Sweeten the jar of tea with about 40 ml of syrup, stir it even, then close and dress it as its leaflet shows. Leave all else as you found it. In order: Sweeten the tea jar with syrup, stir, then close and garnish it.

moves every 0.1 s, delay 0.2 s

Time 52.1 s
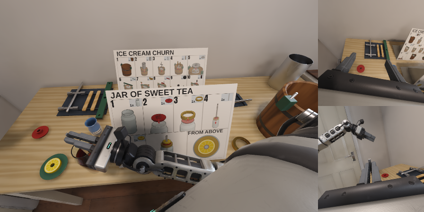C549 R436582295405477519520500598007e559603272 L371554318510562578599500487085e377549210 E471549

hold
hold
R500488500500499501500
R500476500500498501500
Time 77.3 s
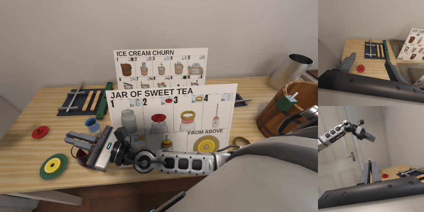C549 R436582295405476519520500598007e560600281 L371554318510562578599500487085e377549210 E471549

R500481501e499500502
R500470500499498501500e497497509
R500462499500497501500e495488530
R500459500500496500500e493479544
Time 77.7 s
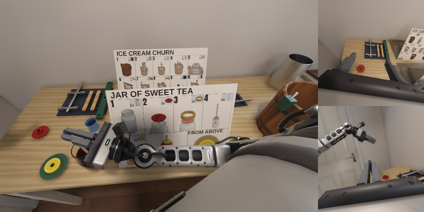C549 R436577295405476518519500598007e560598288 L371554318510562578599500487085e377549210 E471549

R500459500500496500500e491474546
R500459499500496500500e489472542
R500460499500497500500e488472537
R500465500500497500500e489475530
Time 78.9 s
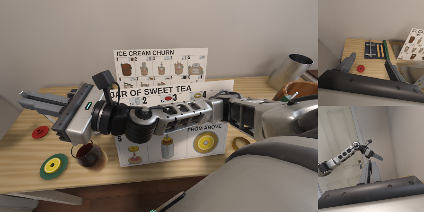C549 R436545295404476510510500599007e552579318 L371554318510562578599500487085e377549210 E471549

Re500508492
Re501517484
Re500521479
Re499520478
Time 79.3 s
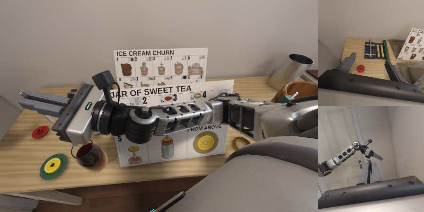C549 R436545295403476510510500600007e553580317 L371554318510562578599500487085e377549210 E471549

Re499519477
Re498517478
Re497514480
hold
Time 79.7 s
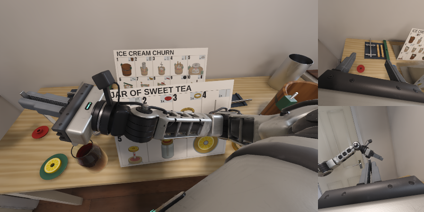C549 R436545295403476510510500600007e552588308 L371554318510562578599500487085e377549210 E471549

Re499503495
hold
hold
hold
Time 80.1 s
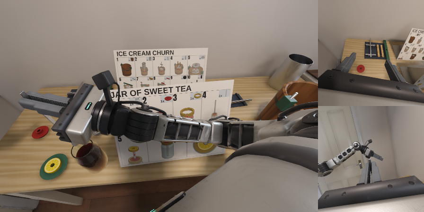C549 R436545295404476510510500599007e552592302 L371554318510562578599500487085e377549210 E471549

hold
hold
hold
hold
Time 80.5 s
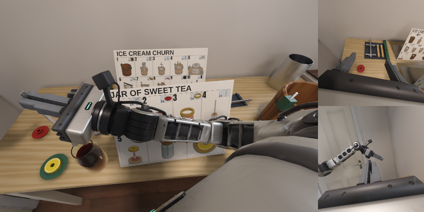C549 R436545295404476510510500599007e552592302 L371554318510562578599500487085e377549210 E471549

hold
hold
hold
R508498511496501500500
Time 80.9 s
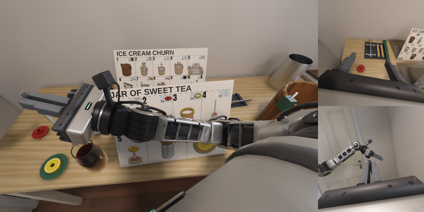C549 R436545295404476510510500599007e552592302 L371554318510562578599500487085e377549210 E471549

R518497523492503499500
R527497533488506499500
R532496539486508499500e529494499
R535495542485508498500e532491501
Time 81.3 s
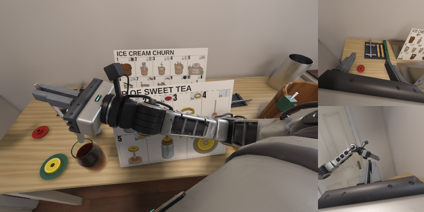C549 R441544301404477514513508599007e556591303 L371554318510562578599500487085e377549210 E471549

R536495542484509498500e532486504
R537495542483510497500e532483505
R538495541483510497500
R539495540483511497500
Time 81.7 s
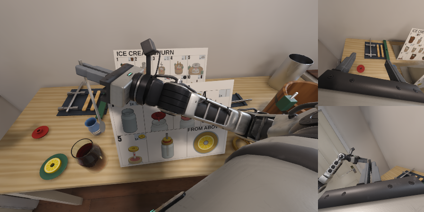C549 R456542318406485530525529592007e569586305 L371554318510562578599500487085e377549210 E471549

R540496540483511496500
R541497540483512495500e533467505
R542497538483513494500e532464503
R544498536482514494500e532461500
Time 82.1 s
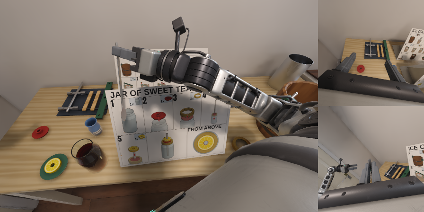C549 R473541336411500546541549577007e584575307 L371554318510562578599500487085e377549210 E471549

R545498535482514494500e532456497
R546500534482515493500e530454494
R548501532482516493500e525454491
R549503530482517493500e521461489
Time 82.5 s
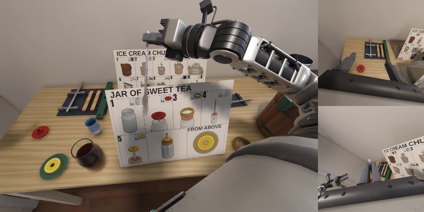C549 R492540351423522560558562553007e598558307 L371554318510562578599500487085e377549210 E471549

R550505528482517493500e512476491
R551508526482517492500
R552511524483518492500
R553513522483519492500
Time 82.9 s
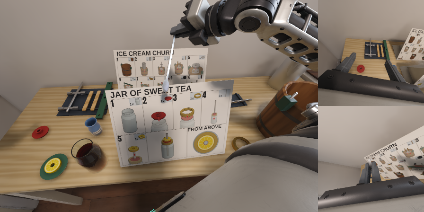C549 R513541363442546567574565519007e607543303 L371554318510562578599500487085e377549210 E471549

R554516520483519493500
R553520518484519493500
R552524515484519493500
R552526514485519493500
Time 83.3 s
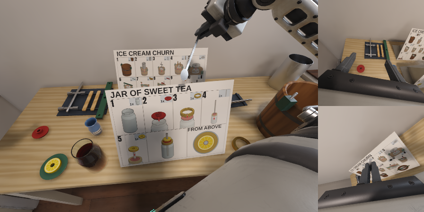C549 R532546371463565566581558488007e608542302 L371554318510562578599500487085e377549210 E471549

R551528512486519494500
R549531510487518494500
R548533509488517495500
R546535508489517495500
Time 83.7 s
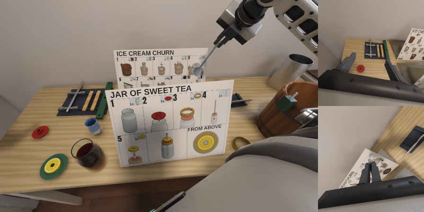C549 R557558377489583555576543451007e608543301 L371554318510562578599500487085e377549210 E471549

R544537506489517496500
R542538505490516497500
R541539505491515497500
R539539505491514497500
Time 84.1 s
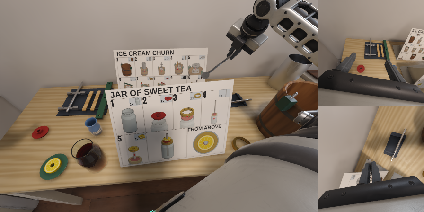C549 R576573381506591541563528428007e609545300 L371554318510562578599500487085e377549210 E471549

R538539505492514498500e500492503
R536539504493513498500e498495505
R536541503493513498500e494507506
R535541504494513499500
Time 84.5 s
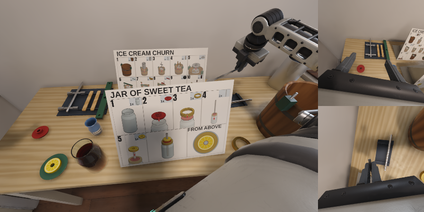C549 R593590383516595527547516413007e609544300 L371554318510562578599500487085e377549210 E471549

R533543504494512500500
R532543504495511499500
R530543504495511499500
R526542503496510499500
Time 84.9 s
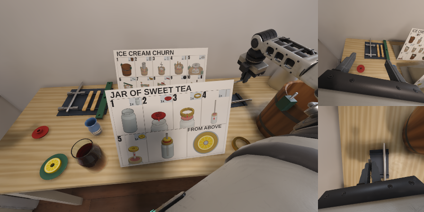C549 R606605384521597515532508406007e604550304 L371554318510562578599500487085e377549210 E471549

R521540502497508499500
R513534502498504499500
R506528502499502500500
R502520501
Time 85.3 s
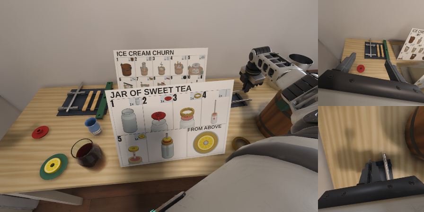C549 R618625385523597505517501401007e594559311 L371554318510562578599500487085e377549210 E471549

R500512500
R500505500
hold
hold
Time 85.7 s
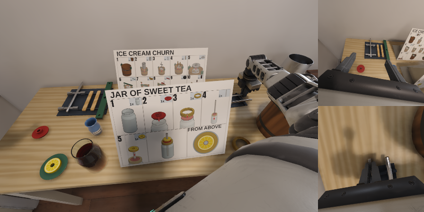C549 R619632385523597504516500401007e588561316 L371554318510562578599500487085e377549210 E471549

hold
hold
hold
hold
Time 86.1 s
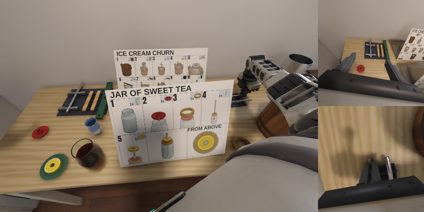C549 R619633385523597504516501401007e587561316 L371554318510562578599500487085e377549210 E471549

hold
R500500500500500500521
hold
hold
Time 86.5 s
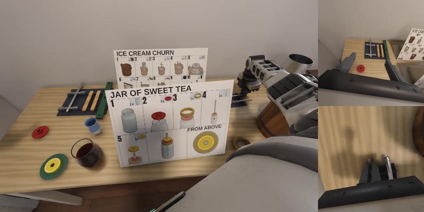C549 R619633385523597504516501401007e587561316 L371554318510562578599500487085e377549210 E471549

hold
R499499500
R498492500
R497483499 L500501500500500500465
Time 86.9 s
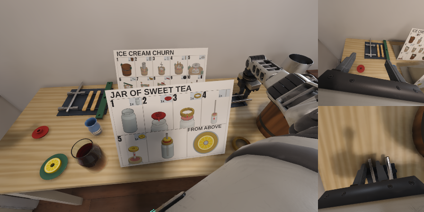C549 R619633385523597504516500401028e587561316 L371554318510562578599500487085e377549210 E471549

R494474497500501500500 L499511500
R490468493500502500500 L497523500
R484464488500504501500 L495535501501499500500
R479463481500506502540 L494541501
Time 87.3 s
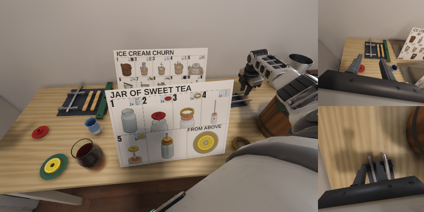C549 R617624384524597504515501401028e592560313 L370557318510562578599500487050e377549209 E471549

R476464475500509503540 L494545501501499500500
R474466471500510503540 L494546501
R473470470500510504531e520482479 L495545501502499500500
R473475469500510504500e513497480 L495542501
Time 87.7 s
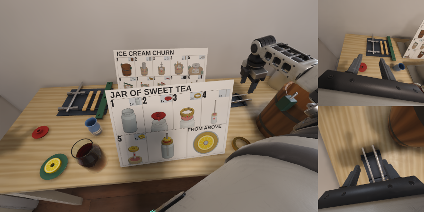C549 R608609376522598503505502400073e603553304 L368575318509561579599500488050e379555206 E471549

R475479466500511504500e508513478 L494542501501499500500
R476482461500513504500e507519474 L494545502
R476486456501515504500e508515472 L494548501501499500500
R478493452501516505500e509510468 L495548501
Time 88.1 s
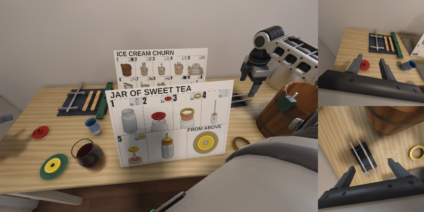C549 R597599362517598501490503401095e610551295 L366593319509559580599500489050e381561205 E471549

R481502450500517505500e510508463 L495545502501499500500
R485510450500517505500e509506460 L496540504
R489518451500516505500e505512455 L497532505501499500500
R493524453501516505500 L498522506
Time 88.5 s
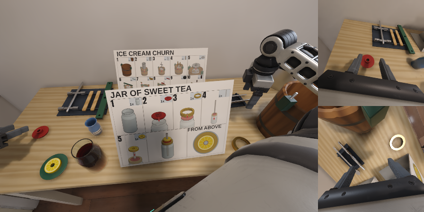C549 R588597342511599500468504405095e613556281 L363613320508558581600500490050e386570209 E471549

R497529455501515505500 L499513505
R500533458501514505500 L500506503
R501535463500512504500e484519450
R502535470500510503500e483515459
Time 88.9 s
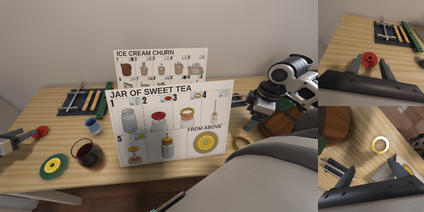C549 R585607323504600500447502415095e613563261 L363621322508557582600500491050e389575213 E471549

R502531479500507502500
R502524488500504501500
R501516495
R500508499
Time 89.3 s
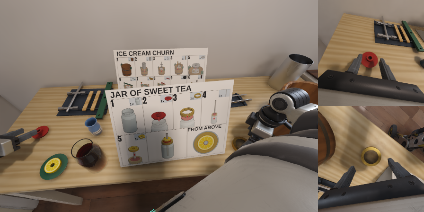C549 R586621311500600500437501423095e607569243 L363622322507557582600500491050e390575214 E471549

R500503500
R500500500
hold
hold
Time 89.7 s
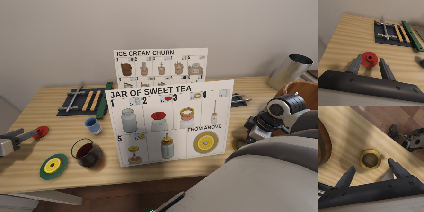C549 R586624311500600500436501423095e606570241 L363622322507557582600500491050e390575214 E471549

hold
R501507500 L501506506
R502514500 L501512511
R502519501 L502516514
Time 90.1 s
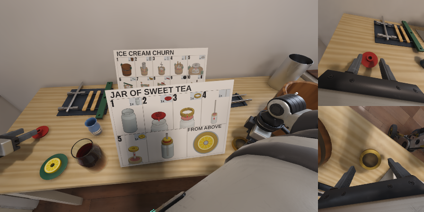C549 R586624311500600501436501423095e606570241 L363622322507557582600500491050e390575214 E471549

R501519501 L501516513
R501515500 L501514510
R501510500 L500510506
R500506500 L500505502500500500500
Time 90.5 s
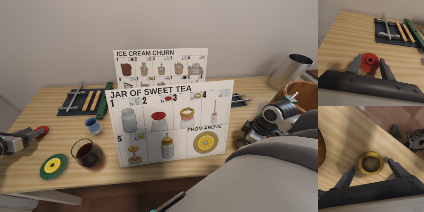C549 R587632311500600500436500423095e605572241 L364628328508557582600500491050e393577221 E471549

hold
L500501500
R500500500500500500472 L500501500500500500469
hold
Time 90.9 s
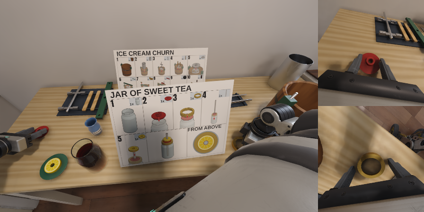C549 R587634311500600500436500423095e604572241 L364630329508557582600500491050e394578224 E471549

hold
hold
hold
R500500500500500500492 L500500500500500500494
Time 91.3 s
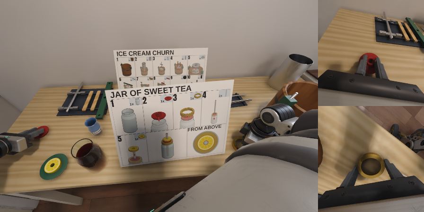C549 R587634311500600500436500423073e604572241 L363630329508557582600500491023e394578224 E471549

hold
hold
R501491499 L502493498500501500500
R501483499 L506485496500502500500
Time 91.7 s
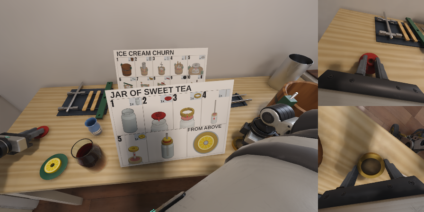C549 R587634311500600500436500423073e604572241 L363630329508557582600500491023e394578224 E471549

R501475498 L514479490499505500500
R502472497 L523476485499508500500
R501474498 L531475479499512500500
R501480498 L538476475500514500500
